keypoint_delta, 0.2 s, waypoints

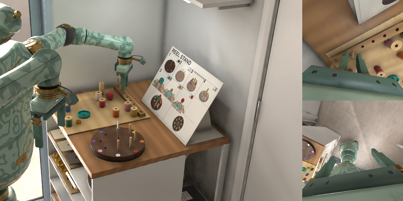R -244 720 1123, 0 100 0, -33 0 -94, 110. L -76 1018 2028, 1 100 0, -25 0 -97, 24. Base. Camera 1086, 2 47 88, 100 -5 0

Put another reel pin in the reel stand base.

R500500500500501500500500500 L499500500508499523496500477 B500500500
